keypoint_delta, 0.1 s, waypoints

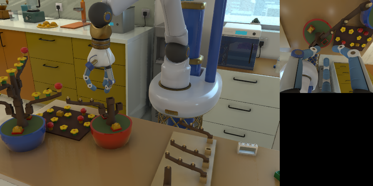R -130 365 836, -4 100 8, -70 -9 71, 38, tips 0 -27 147, 23 13 147, -23 14 147. Base. Camera 585, 1 42 91, 100 -1 0

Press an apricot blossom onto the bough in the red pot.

R455551574504498480506504494t500500500i499499499m500500500 B500500500
